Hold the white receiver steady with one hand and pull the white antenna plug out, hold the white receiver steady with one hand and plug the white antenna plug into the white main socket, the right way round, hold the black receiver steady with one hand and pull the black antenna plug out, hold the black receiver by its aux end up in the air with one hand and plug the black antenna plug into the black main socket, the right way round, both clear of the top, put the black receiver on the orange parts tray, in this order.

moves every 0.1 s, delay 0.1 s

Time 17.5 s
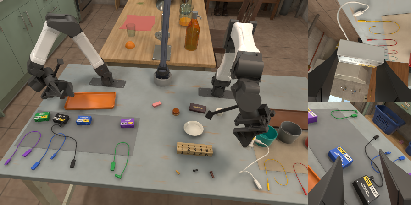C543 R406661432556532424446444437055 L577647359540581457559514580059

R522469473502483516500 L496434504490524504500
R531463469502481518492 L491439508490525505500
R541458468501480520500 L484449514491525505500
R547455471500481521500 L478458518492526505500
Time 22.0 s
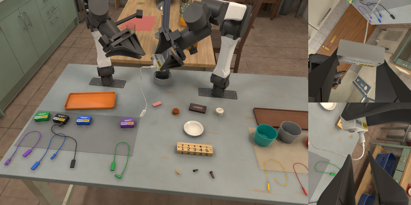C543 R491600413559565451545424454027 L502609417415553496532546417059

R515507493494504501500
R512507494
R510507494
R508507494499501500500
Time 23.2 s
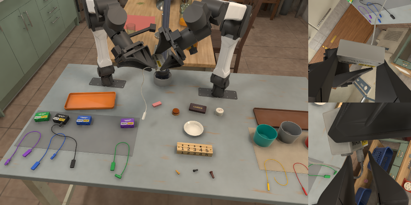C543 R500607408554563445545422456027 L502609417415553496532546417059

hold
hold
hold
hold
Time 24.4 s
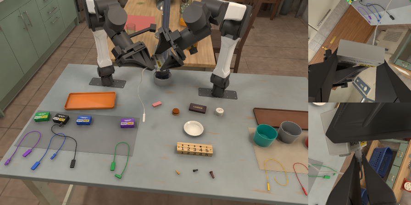C543 R499607407553563443544422456008 L503610417416554496533546418059

R457486458487521507500 L527518538521500487500
R457486459488519506500 L525517536519500488500
R459487462489517505500 L522515533517500489500
R483490482494506502500 L509503515507501497500
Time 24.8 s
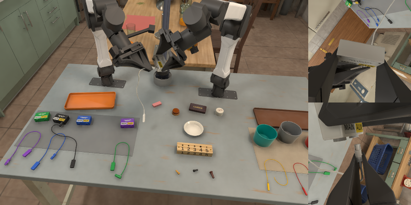C543 R493606403548563439544422454008 L505612419419558499536549420059

R507495503499496499500 L497492499498501504500
R512498510502492498500 L489487493493502508500
R514501515504491497500 L486484489490502509500
R511499518504492497500 L488486490491502508500
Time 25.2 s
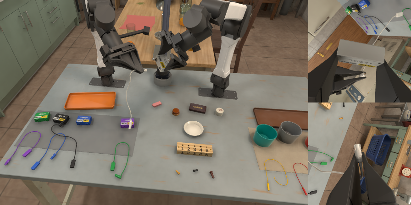C543 R491605401548562437543421455008 L505612420418558500535550421059

R506497520503494498500 L491489494493501506500
R500493521501496499500 L494492497
R496489522
R497489521
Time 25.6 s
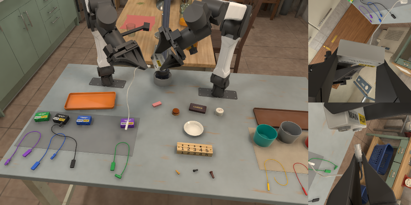C543 R493605407554563444544422455008 L502609417415552496532545417059

R499492519
R502497514
R504500509
R503501506500500500500
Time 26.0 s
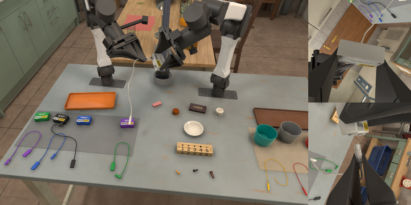C543 R493601413555562444544422457008 L502609417415552496532545417059

hold
hold
hold
hold
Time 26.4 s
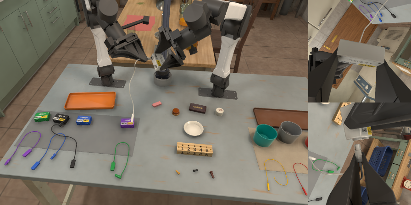C543 R494602414555563445545422456008 L502609417415552496532545417059

hold
hold
hold
hold
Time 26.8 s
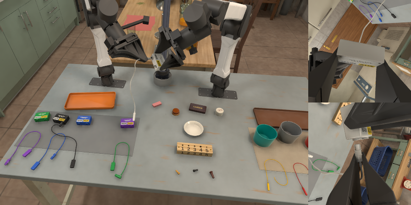C543 R494602414555563445545422456008 L502609417415552496532545417059

hold
hold
hold
hold
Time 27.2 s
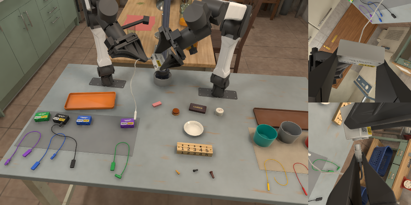C543 R494602414555563445545422456008 L502609417415552496532545417059

hold
hold
hold
hold
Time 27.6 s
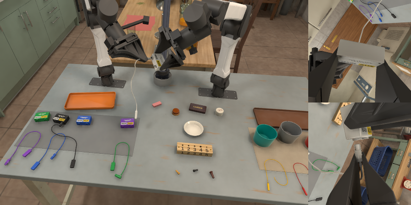C543 R494602414555563445545422456008 L502609417415552496532545417059

hold
R500497501
hold
hold
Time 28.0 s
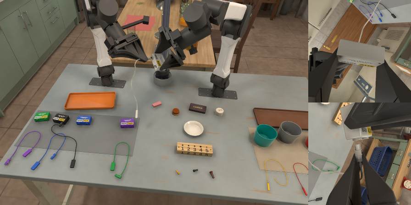C543 R494602414555563445545422456008 L502609417415552496532545417059

hold
hold
hold
hold
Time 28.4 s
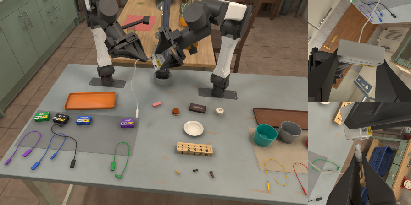C543 R494602414555563445545422456008 L502609417415552496532545417059

hold
hold
hold
hold
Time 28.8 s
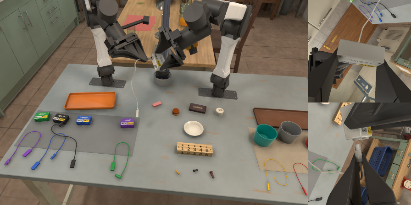C543 R494602414555563445545422456008 L502609417415552496532545417059

hold
R501497501
R502496501498500500500
R503496501
R503495502498501500500
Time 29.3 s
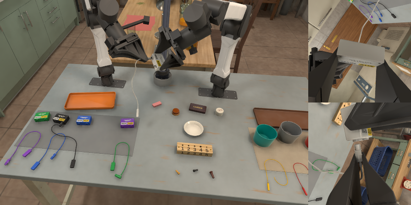C543 R494602414554563445545422456008 L502609417415552496532545417059

R503495501
R503495501
R503495501
hold
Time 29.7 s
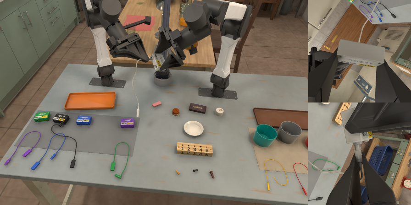C543 R495603414553563444545423456008 L502609417415552496532545417059

R503495502
R503495502498499498500
hold
hold
hold
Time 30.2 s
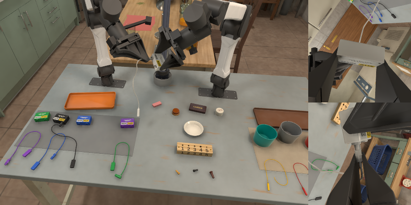C543 R495602414553562443545422457008 L502609417415552496532545417059

hold
R498495501
R495494500
R494493501499499499500
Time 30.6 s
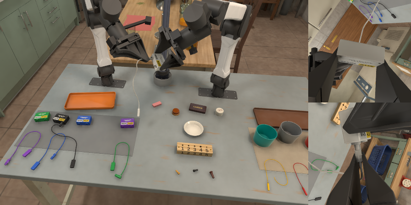C543 R495602414554562443545422457008 L502609417415552496532545417059

R493492501
R495492502
R499494503
R502495504
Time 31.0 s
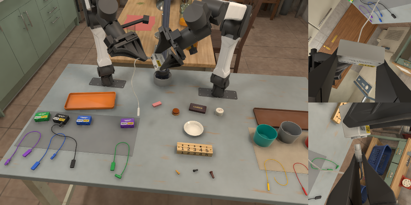C543 R493601414554562443545422457008 L502609417415552496532545417059

R503496504
R505497504
R505497504
R505498504
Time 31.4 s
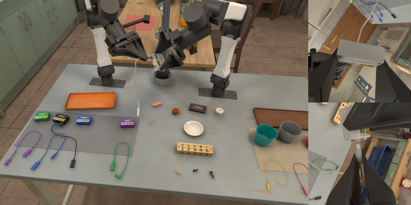C543 R494601414554562444545422457008 L502609417415552496532545417059

R504498503
hold
L498496500
hold
